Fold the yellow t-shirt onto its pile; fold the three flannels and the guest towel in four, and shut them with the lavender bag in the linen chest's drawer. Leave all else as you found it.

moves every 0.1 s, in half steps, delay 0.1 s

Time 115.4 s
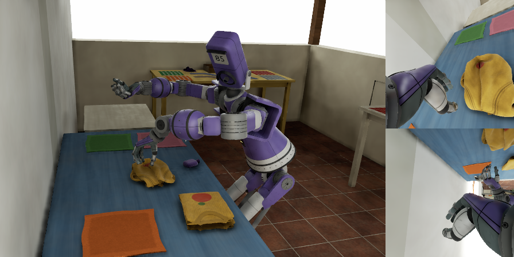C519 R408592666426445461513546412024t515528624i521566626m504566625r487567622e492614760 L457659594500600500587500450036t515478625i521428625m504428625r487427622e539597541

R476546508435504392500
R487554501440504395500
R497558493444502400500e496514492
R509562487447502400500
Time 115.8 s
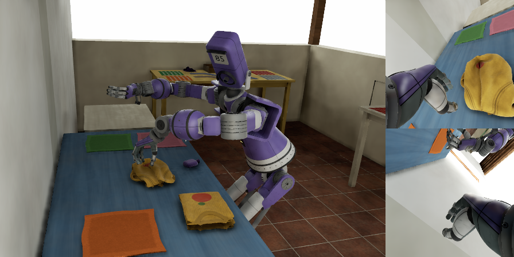C519 R403603668403493477524493403024t515528624i521566626m504566625r487567622e491615759 L457659594500600500587500450036t515478625i521428625m504428625r487427622e539597541

R520564484450500405500
R529558481456500411500
R536548478462500417500
R541544474465498422500
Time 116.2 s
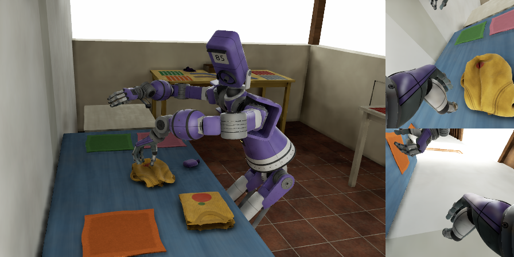C519 R410619663421552468499447415024t515528624i521566626m504566625r487567622e491618758 L457659594500600500587500450036t515478625i521428625m504428625r487427622e539597541

R543538476470498430500e499514497
R540530479476498438500
R538522482481498446500
R533514486484498456500
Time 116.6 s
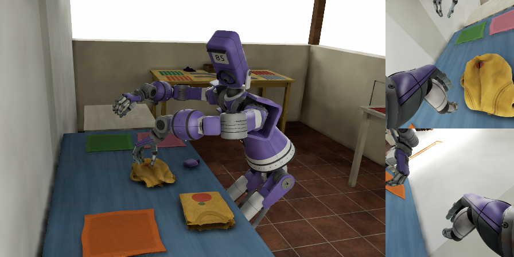C519 R419627658452575455473438426024t515528624i521566626m504566625r487567622e490620757 L457659594500600500587500450036t515478625i521428625m504428625r487427622e539597541

R529512488487498462500
R521508490491498474500
R514504493494498484500
R507502497498500492500
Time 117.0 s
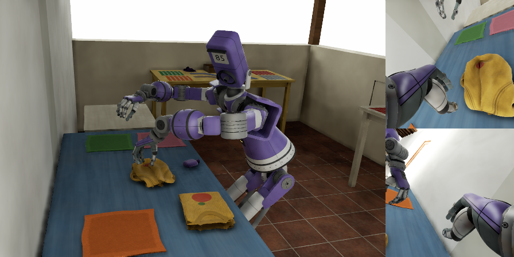C519 R425629656469579448461439431024t515528624i521566626m504566625r487567622e490620757 L457659594500600500587500450036t515478625i521428625m504428625r487427622e539597541

R503500499
R500500500500500500500
R500500500
hold
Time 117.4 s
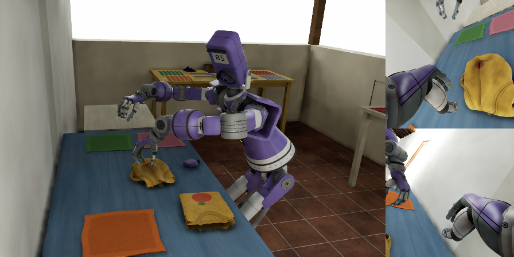C519 R425629655470580448460440431024t515528624i521566626m504566625r487567622e490620757 L457659594500600500587500450036t515478625i521428625m504428625r487427622e539597541

R507502497500498500500t500495500i500505500m500505500r500505500 L500500500500502500500
R517506492503496499500t500494500i500506500 L500500500500504500500
R530510484505492496500 L500500500500506500500
R544516477508488496500i500502500m500502500 L500500500500508500500
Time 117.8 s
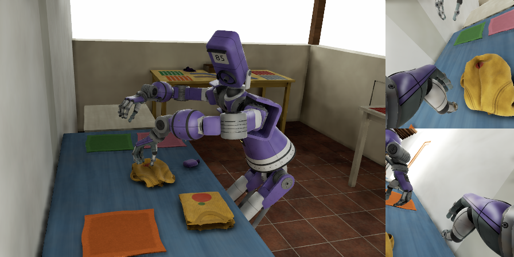C519 R429630654472581449461441429034t515522624i521572626m504571626r487572622e490620757 L457658594500600500585500448036t515478625i521428625m504428625r487427622e539597541

R556520470509486497500 L500502500500510500500
R562526464511484495500 L500502500500512500500
R565528459512482493500 L500502500502514501500
R563530460513482494500 L500502500502516501500
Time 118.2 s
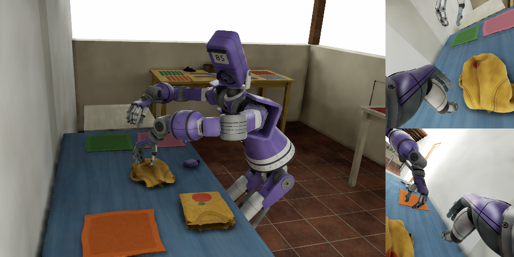C519 R442635647481586452468448421035t515522624i521572626m504572626r487572622e489621755 L457659594499600500581500441036t515478625i521428625m504428625r487427622e539598541

R563532460515480496500 L500504500502516501500
R560534461515480496500 L500506500500516500500
R555534460515482496500 L500506500500516500500
R552536458515482496500 L500506500502518501500
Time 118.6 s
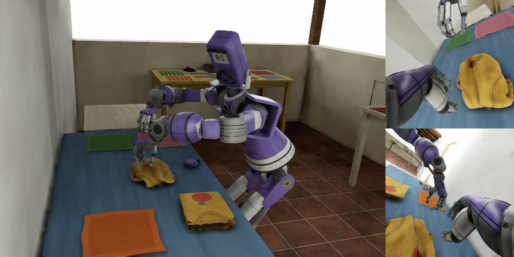C519 R455643638490591460478458412035t515522624i521572626m504572626r487572622e484623749 L457660594499600500573501432036t515478625i521428625m504428625r487427622e538601541

R549538458514482497500e476506460 L500506500502518501500
R545538458514480497500e476504457 L500508500502518501500
R543538457517480497500e473502451 L500508500502520501500
R542540456517482497500 L500510500502520501500
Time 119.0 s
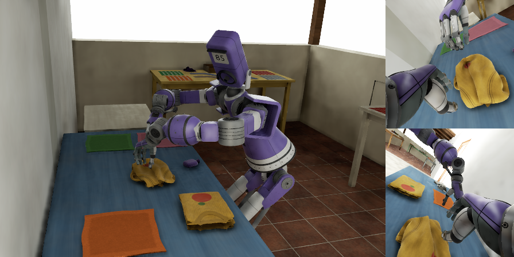C519 R464650631496595468489467406035t515522624i521572626m504572626r487572622e480624743 L457661594498600502564502423036t515478625i521428625m504428625r487427622e537602541

R541542453517482499500 L500510500502520501500
R537542452516480501500 L500510500500520500500e489506505
R533542454516480501500 L500512500502518501500e489506505
R531546453517482499500 L502518501503520499500
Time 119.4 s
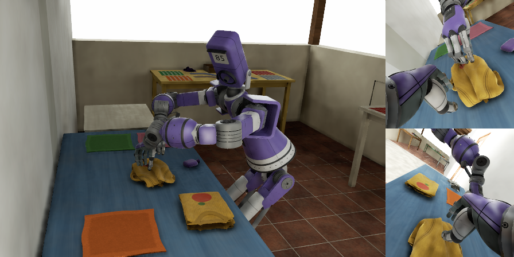C519 R473660620501598481504481402035t515522624i521572626m504572626r487572622e474626726 L457664594498600503551503414036t515478625i521428625m504428625r487427622e535605542

R527546453518482502500 L503526502503522499500
R527550453518482502500 L505536503503522502500
R524550453518482502500 L506544506505522503500
R522550457517482504500 L507548507504522501500
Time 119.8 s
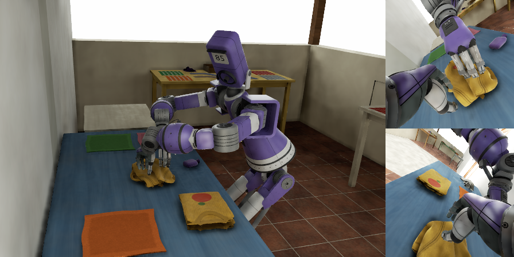C519 R478671611501600495517494402035t515522624i521572626m504572626r487572622e471628710 L458671595498600506536506407036t515478625i521428625m504428625r487427622e532611544

R517542463514486504500 L506542506504518501500
R511532473509490504500 L505532503503514502500
R507520483506494502500 L503520502502510501500
R506510492 L502510501
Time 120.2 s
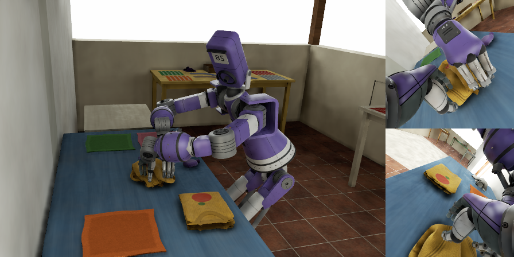C519 R481678605499600503525503403035t515522624i521572626m504572626r487572622e472630700 L459678596498600509525509404036t515478625i521428625m504428625r487427622e531616545

R501502498
R500500500500500500500
hold
R500504500 L502506501
R500516500 L503518502e503500499
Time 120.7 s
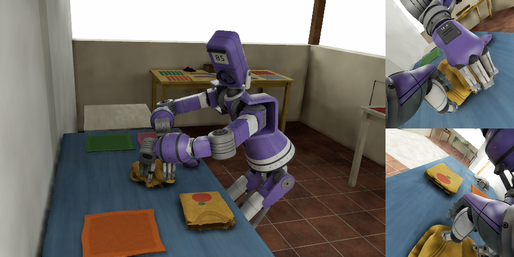C519 R481678604499600503525503403035t515522624i521572626m504572626r487572622e472630699 L459678596498600509525509404036t515478625i521428625m504428625r487427622e530616545

R500528500 L505528503497498501500
R498530499 L505530503
R497524501e502506501 L506526502497500501500
R500512500 L503514499
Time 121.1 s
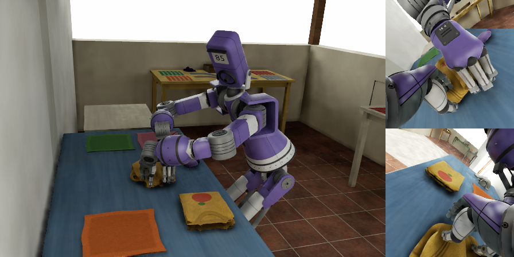C519 R481684604499600503525503403035t515522624i521572626m504572626r487572622e473633699 L460684596498600507526507404036t515478625i521428625m504428625r487427622e531618545

R500502500
hold
Li500501500
R500502500 L500502500
R500504500 L500504500
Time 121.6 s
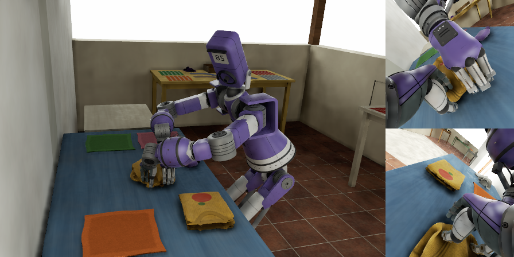C519 R481685604499600503525503403035t515522624i521572626m504572626r487572622e472633699 L460685596498600507525507404035t515478625i521428625m504428625r487427622e531618545

R500506500 L499506502
R500508500 L499506502
R500508500 L500506500
R500506500 L500508500i499500500
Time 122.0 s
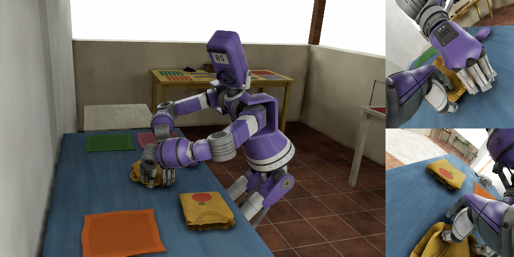C519 R481686604499600503525503403035t515522624i521572626m504572626r487572622e473633699 L460686596498600507525507404035t515479625i521428625m504428625r487427622e530619546

R500506500 L500508500
R500506500 L500506500
R500506500 L500504500m500501500
R500506500 L500506500
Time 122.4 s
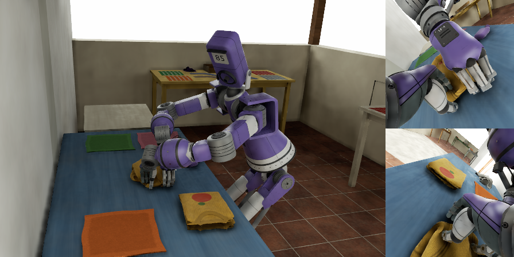C519 R481687604499600503525503403035t515522624i521572626m504572626r487572622e473634699 L460687596498600507525507404035t515479625i520428625m504428625r487427622e530619546

R499508502 Li501500500
R499508502
R499508502 L500506500m501500500
hold
R499508502500498500500t500502500i500499500m500499500r500497500 Lt501497500m500501500r501505500
